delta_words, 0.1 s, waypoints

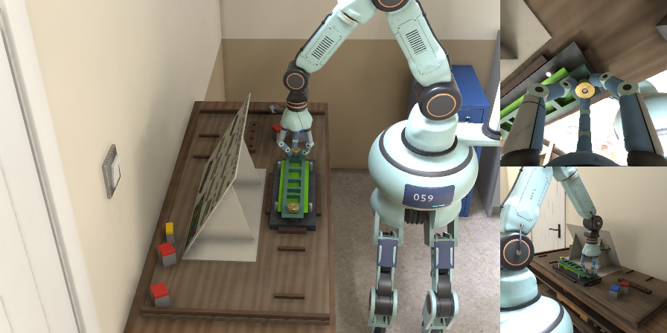R 106 1084 1674, -1 100 0, 93 1 36, 24, tips 0 -19 146, 23 5 146, -14 11 146. Base. Camera 1165, -2 56 83, 100 3 0

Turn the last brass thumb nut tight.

R right 1 down 1 tipaway 0 open 13t500492500i504506500m490504500 B500500500
